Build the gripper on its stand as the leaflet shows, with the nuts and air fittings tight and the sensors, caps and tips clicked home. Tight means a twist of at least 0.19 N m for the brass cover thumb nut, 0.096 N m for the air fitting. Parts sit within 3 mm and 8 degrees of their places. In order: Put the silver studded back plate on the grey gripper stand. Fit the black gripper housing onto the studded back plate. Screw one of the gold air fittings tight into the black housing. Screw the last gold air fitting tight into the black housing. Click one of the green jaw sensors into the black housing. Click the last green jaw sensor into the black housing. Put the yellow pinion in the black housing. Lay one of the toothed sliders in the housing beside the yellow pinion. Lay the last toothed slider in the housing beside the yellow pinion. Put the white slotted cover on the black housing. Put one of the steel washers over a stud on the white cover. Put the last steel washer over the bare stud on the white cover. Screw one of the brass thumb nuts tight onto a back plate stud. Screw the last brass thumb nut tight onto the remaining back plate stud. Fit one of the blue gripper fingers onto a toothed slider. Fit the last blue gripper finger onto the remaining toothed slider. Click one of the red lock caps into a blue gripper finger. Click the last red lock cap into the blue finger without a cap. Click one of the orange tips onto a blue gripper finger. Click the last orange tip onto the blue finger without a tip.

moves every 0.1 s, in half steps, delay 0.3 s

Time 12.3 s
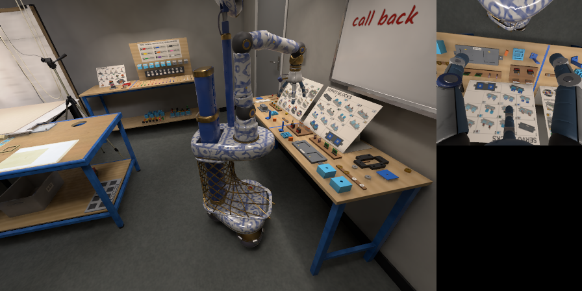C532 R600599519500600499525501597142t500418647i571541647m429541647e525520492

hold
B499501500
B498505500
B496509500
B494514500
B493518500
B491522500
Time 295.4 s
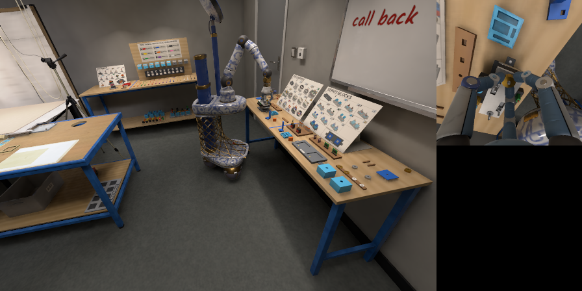C532 R592652648500600500400500496018t500483646i514508646m486509646e548530684

R500500500500550500500t500511495
R500500500500540500500
R500498500500522500500
R500500500500508500500
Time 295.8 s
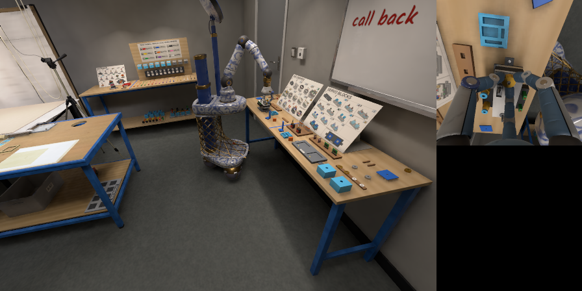C532 R592652648500600500404500527018t500482645i514508646m485509646e549531686

Rt500513494i482494491m514489491
Rt500514493i480493489m516487489
Rt500516492i478492487m518486488
Rt500517491i477491486m519486487
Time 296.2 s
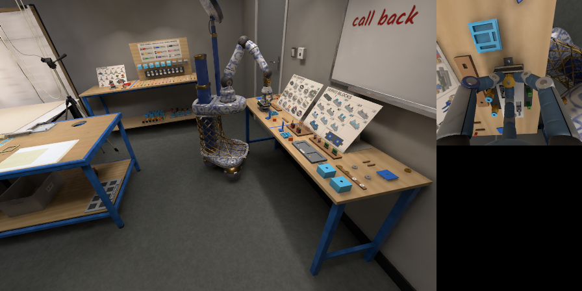C532 R592652648500600500411500545018t500482646i514508646m485509646e550531688

Rt500513494i482493491m515489491
Rt500504498i494498497m505496497
Rt500499500i501500500m499500500
Rt500498500i501501500m499500500
Rt500498500i501501500m498500500
Rm499500500
R500500500500498500500t500499500
R500498500500482500500t500501500
R500498500500460500500t500501500
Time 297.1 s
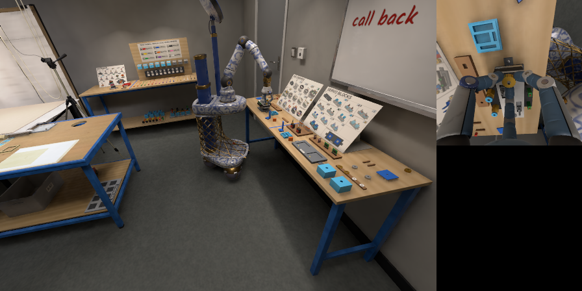C532 R592652648500600500411500545023t500480646i516509646m484510646e550531688

R499498498500436500500
R500500500499416498500
R500498500499408498500
R500498500499408498500
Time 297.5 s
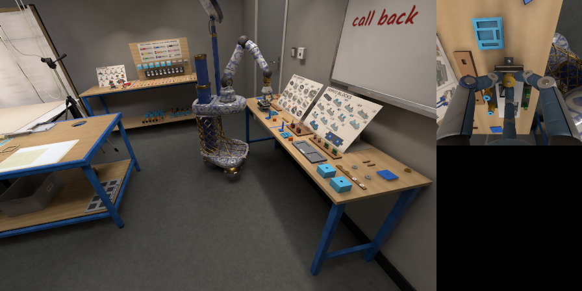C532 R592652648500600500405500532023t500480646i516510646m483510646e549531687

R500498500500414500500
R500498500500426500500m501499500
R500500500500452500500t500503500m503498500
R500502500500476500500
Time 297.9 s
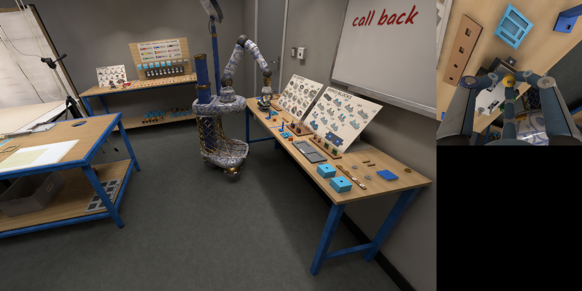C532 R592652648500600500406500466023t500480646i516510646m483510646e547529682

Rt500499500m499500500
Rt500505498i491494496m508495496
Rt500512494i484490491m516491491
Rt500515493i481488489m520490489
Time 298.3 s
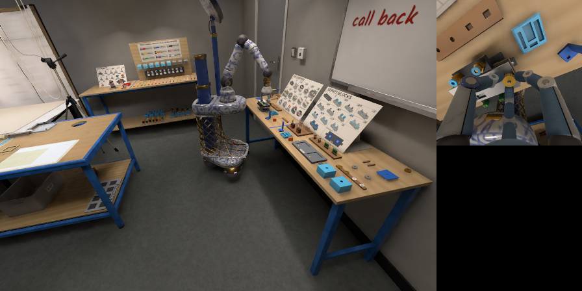C532 R593652649500600500426500432022t500481646i516510646m484509647e547529680

Rm519490489
Rt500515493i481488488m520490488
Rt500516492i480488487m521489487
hold
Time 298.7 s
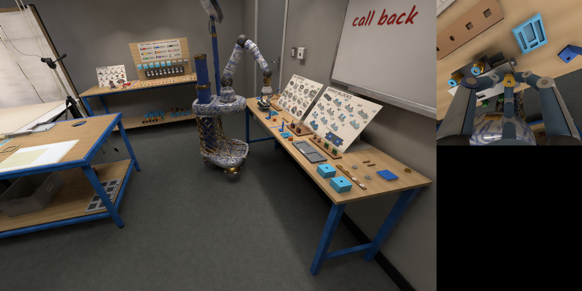C532 R593652648500600500427500432019t500482646i514509646m485508646e547529680

R500500500500502500500
R500500500500516500500
R500498500500530500500
R500500500500542500500
R500500500500552500500
R500498500500554500500
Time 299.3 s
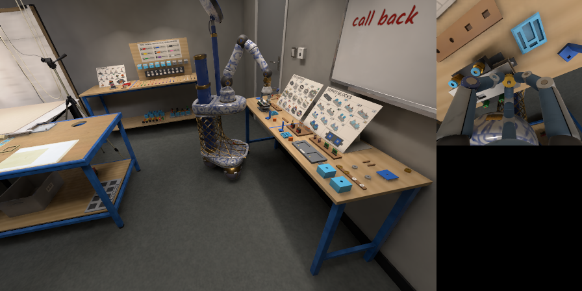C532 R593652648500600500423500436018t500483645i514509645m485508646e547529680

R500500500500552500500
R499500498500546500500t500513494i480494490m514487490
R499500498500538500500
R500500500501522502500t500511495i482497492m511486492
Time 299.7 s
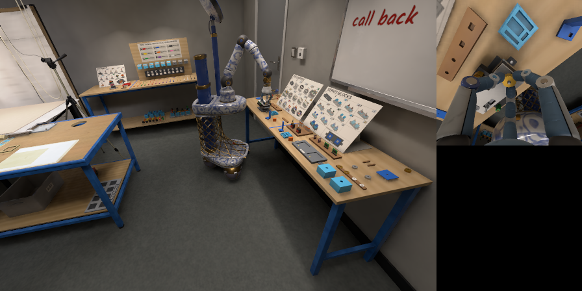C532 R592652649500600500405500468018t500483645i516506645m488511645e547529682

Rt500513493i480496490m513485490
Rt500515492i477495488m515484488
Rt500516491i476495487m516483487
Rt500516492
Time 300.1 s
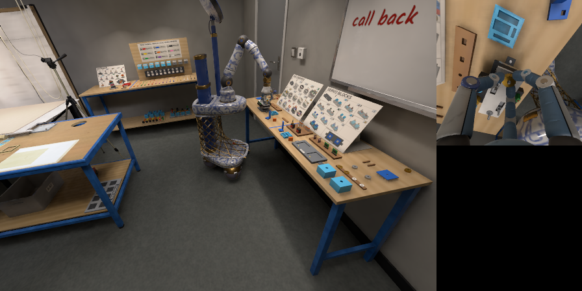C532 R592652649500600500400500495018t500482646i516506646m488510645e548530684

hold
R499500498500504500500
R500500500500518500500
R500500500500534500500i477495488m516482487
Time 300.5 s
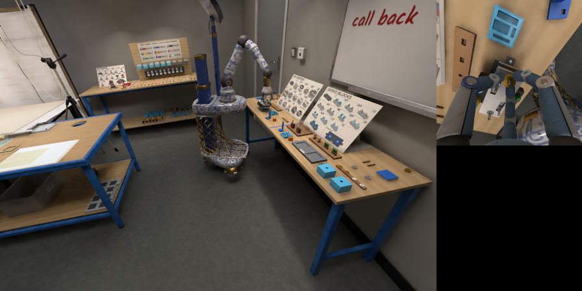C532 R592652649500600500400500495018t500483645i515507645m487510645e549530684

R500500500500546500500
R500500500500552500500
R500500500500550500500
R500500500500542500500
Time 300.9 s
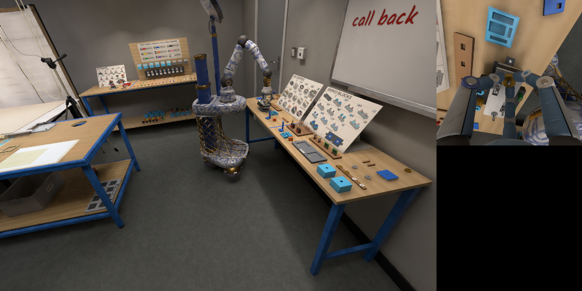C532 R592652648500600500400500508018t500483645i515507645m486509645e549530685

R500500500500524500500
hold
hold
Rt500512494i482496491m513486491
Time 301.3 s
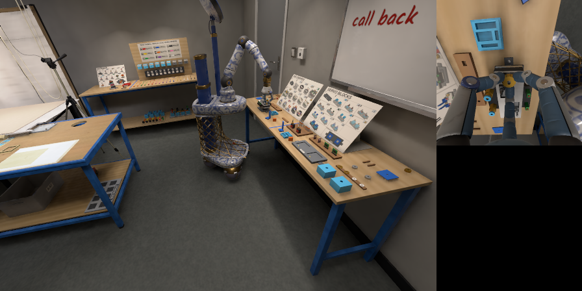C532 R592652648500600500409500542018t500483645i515507645m486509645e550531688

Rt500504498i494499497m504495497
Rt500499500i501500500m499500500
Rt500499500i501501500m499500500
Rt500498500i501501500m499500500
Rt500499500
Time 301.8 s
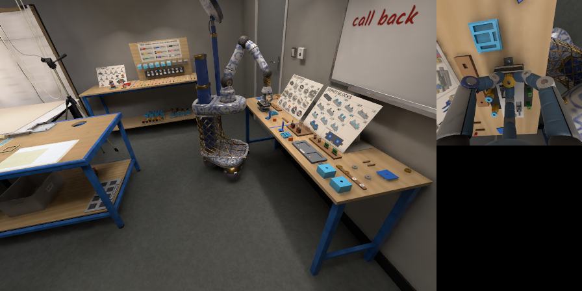C532 R592652648500600500411500545019t500482645i515508645m486510646e550531688

R500500500500498500500
R500500500500482500500
R500498500500462500500
R499498498500436500500
R499498498500416500500
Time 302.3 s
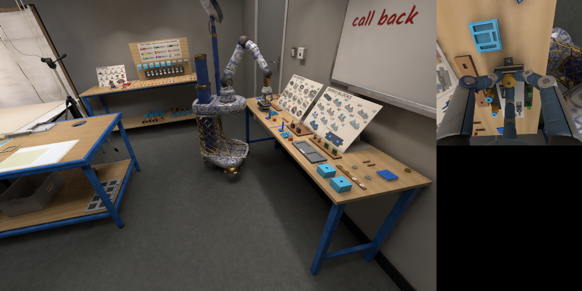C532 R592652648500600500411500545023t500480646i517508646m484511646e550531688

R500498500499408498500
R500498500499406498500
R499498498499414498500t500501500
R500498500500426500500t500498501i501502501m501499501
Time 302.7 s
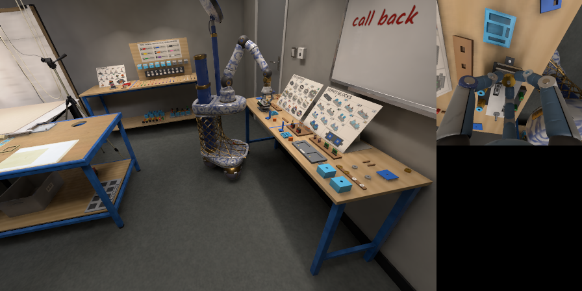C532 R592652648500600500400500501023t500480646i517509646m484510646e549530684

R500500500500452500500m503497501
R500502500500478500500
R500502500500492500500t500501500i499500500m501499499
Rt500508497i491495496m509495495
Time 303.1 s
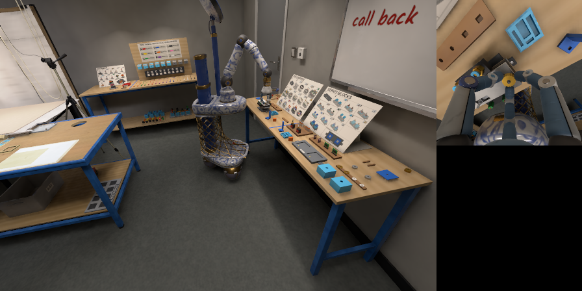C532 R592652648500600500420500440023t500479646i517509646m484510646e546529680

Rt500514494i483490491m517490489
Rt500514493i482489489m519489488
Rt500510495i487492492m515491491
hold
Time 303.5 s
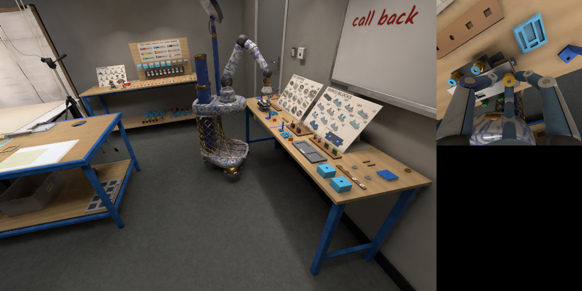C532 R592652649500600500427500432021t500480646i516510646m486508646e546529680

Ri487493493
hold
R500498500500502500500
R500498500500516500500
R500498500500532500500
R500498500500544500500
R500498500500552500500
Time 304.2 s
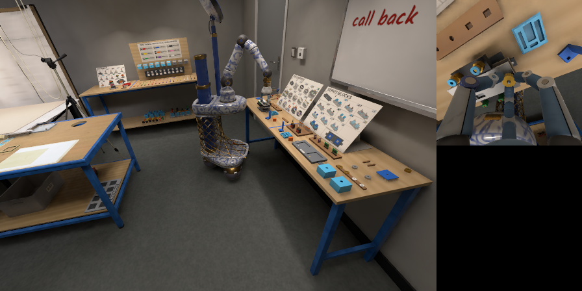C532 R592652648500600500425500434018t500481645i515509645m486508646e547529680

R502498499500554500500t500512495i482494491m515488490
R502500499500552500500t500514493i479495489m516485488
R500500500500546500500t500515493i477495488m517482487
R500498500500538500500t500510495i484499493m510484491
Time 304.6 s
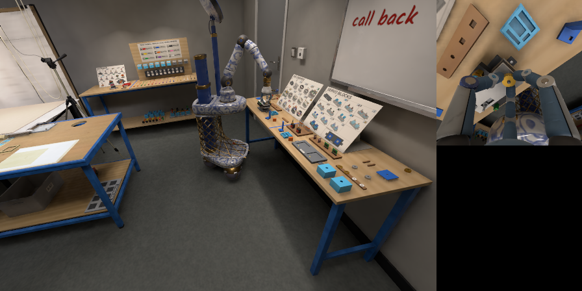C532 R592652649500600500407500463019t500481645i517506645m489511646e547529682

R500498500501522502500t500511495m510482491
Rt500513494i483497492m511480490
Rt500515493i480496490m512478488
Rt500516492i479496489m513477486
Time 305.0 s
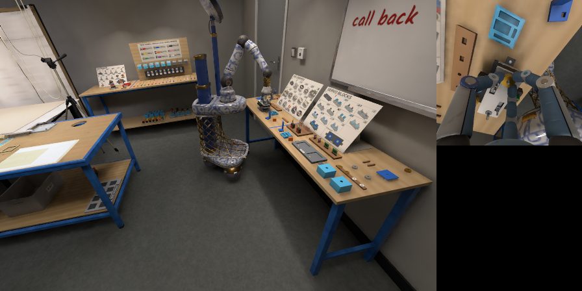C532 R592652648500600500400500494018t500481645i515506645m490512645e548530684

Rm513476486
Rm512475486
R501500502500504500500
R501500502500518500500i480497490m512475486
R501500502500536500500
R500500500500548500500t500517491i480497490m511474486
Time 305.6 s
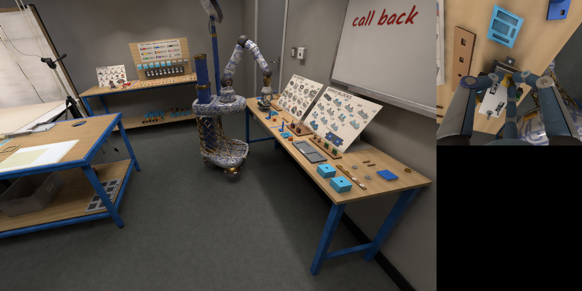C532 R592652648499600500400499495017t500481646i514507645m490512645e548530684

R500500500500554500500
R503500501500550500500t500516492i481498491m511473486
R502500499500542500500
R502500499500526500500t500517492i480497490
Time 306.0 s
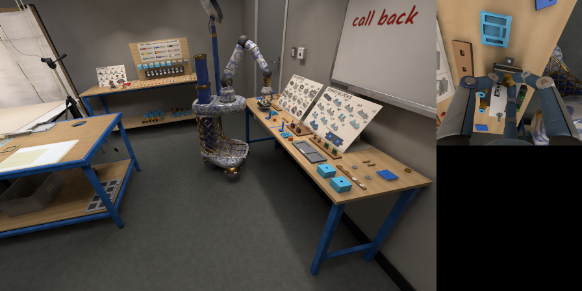C532 R592652648500600500402500522017t500481646i513507645m490511645e549530686

Ri483488489m517489488
Ri484487489m518491489
Rt500516492i491483492
Ri492482492m517492490
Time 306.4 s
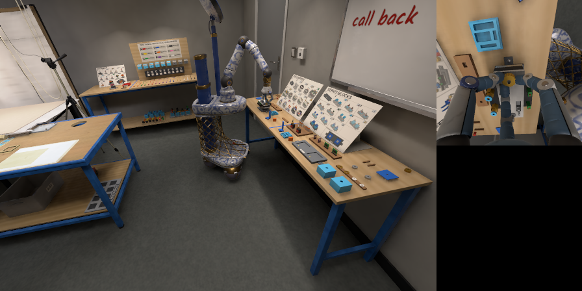C532 R592652649500600500410500544018t500482645i509514644m485499644e550531688

Ri492481492m518493490
Rt500512494i491488493m514495493
Rt500504498i497495498m505498498
Rt500499500i500501500m499500500
Rt500499500i501500500
Rt500498500i502500500m499500499
Rt500498500i503500500m499500499
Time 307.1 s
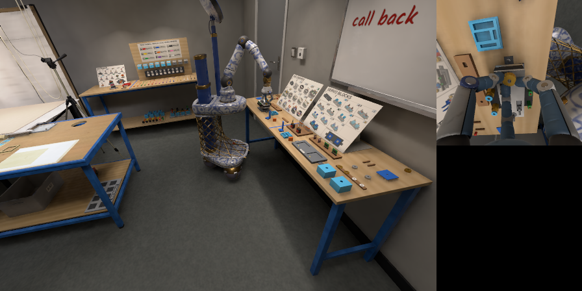C532 R593652649500600500411500545018t500482645i508515644m485501645e550531688

Rt500496500i504501500m498501499
Rt500498500i504501500
Rt500500499i502501500m499500499
Rt500501500
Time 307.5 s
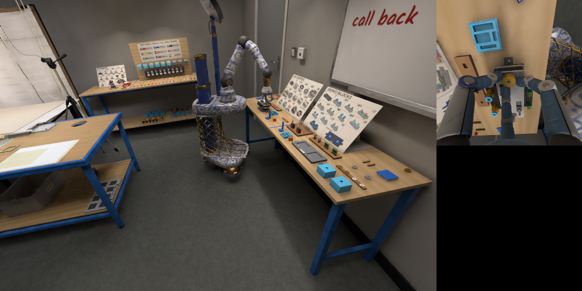C532 R592652648500600500411500545023t500479645i509516644m482502645e550531688

R500496500t500501500
R500480500
R500462500500492500500t500500501i507494502m500508502
R497458499500462500500i505493501m503507501
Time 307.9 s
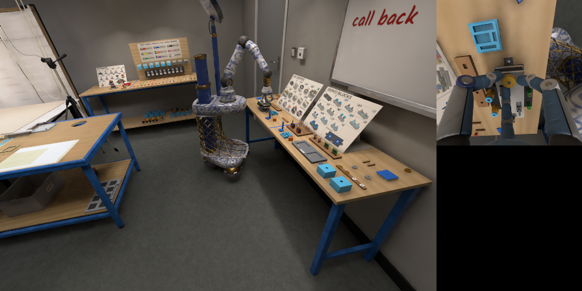C532 R592652648500600500411500545027t500478645i512517644m480503644e550531688

R498466501500432500500t500504498i498491498m508502498
R500484500500414500500t500501500i501498500m501502500
R502498499500404500500t500504499i496497499m504498499
R503504501499404498500t500498501i503501502m498501502
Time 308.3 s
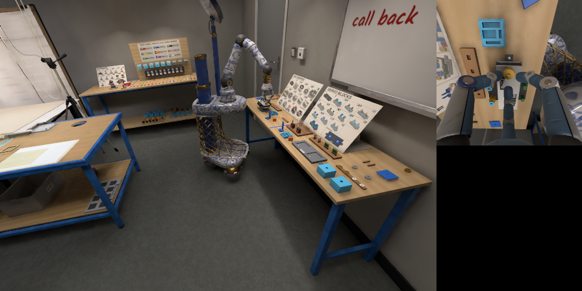C532 R592644648500600500404500527026t500478646i517512645m482509645e544528687

R501504502499410498500t500498501i504502502m496502502
R500502500500428500500
R502502499500452500500
R500502500499476498500
